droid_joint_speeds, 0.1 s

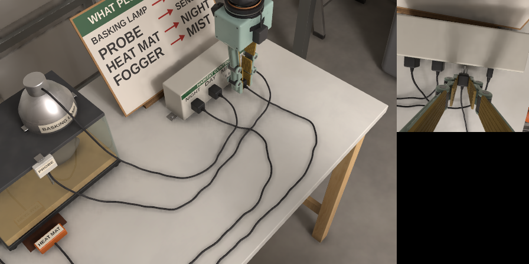R joints 14 52 93 0 35 -14, 850 -202 55, 0 0 -100, 1 -100 0, 26. Torso joints 163. Camera 299 456 943, 46 -41 -79, -71 -70 -6

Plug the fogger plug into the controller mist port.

[-0.01, 0.04, -0.10, 0.00, 0.07, 0.00, 0.93, 0.000]
